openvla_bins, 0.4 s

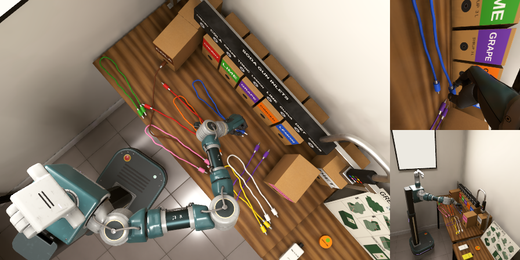R 206 3 1283, 60 46 65, 48 -86 16, 5, tips 17 33 124, 16 60 126, 7 45 62, -10 44 56, -22 42 51. Base. Camera 1338, 1 -9 -100

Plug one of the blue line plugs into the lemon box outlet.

138 132 124 113 118 71 0 128 128 128 128 128 128 128 128 128 128 128 128 128 128 128 128 128 128
